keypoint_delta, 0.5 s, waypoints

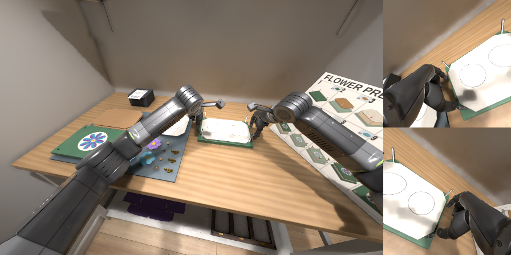R 279 391 432, -7 100 3, 16 -2 99, 43, tips 15 7 125, 15 86 126, 6 44 74, -10 40 66, -21 39 60. L 36 391 471, 6 100 1, -16 2 -99, 42, tips 15 -7 124, 15 -86 125, 6 -43 74, -10 -40 66, -21 -39 60. Base. Head 0 30. Camera 432, 0 65 76, 100 0 0

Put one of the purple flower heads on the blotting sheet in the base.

R442441493511500498492500499t500500500i501501500m500500499r500500500l501500500 L453442492495499495503499503t500501500i500500500m500500500r500500500l501500499 B500500500
